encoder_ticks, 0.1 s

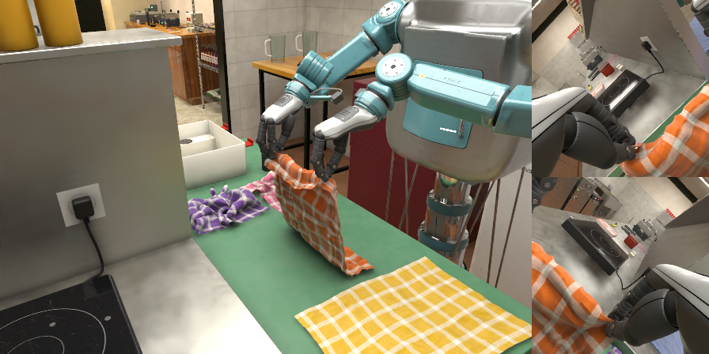R joints 50 25 -49 108 18 -82 46, 551 -103 238, 22 3 -98, 97 12 22, 0, tips 14 37 125, 19 51 126, 5 49 124. L joints 75 30 -77 107 30 -80 70, 552 84 261, 21 -2 -98, -97 8 -21, 0, tips 14 -38 125, 22 -49 125, 5 -48 125. Torso joints 399. Base. Camera 1006 643 601, -45 -78 -44, -86 51 -3
2620,2333,1492,3277,2248,1110,2576,0,14,37,125,19,51,126,5,49,124,2901,2393,1178,3264,2385,1142,2842,0,14,-38,125,22,-49,125,5,-48,125,399,0,0,2048

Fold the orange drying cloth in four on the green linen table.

2638,2330,1501,3287,2247,1092,2575,0,18,62,115,20,34,119,5,44,121,2920,2390,1191,3270,2390,1128,2835,0,17,-56,118,20,-37,121,5,-43,122,399,0,0,2048
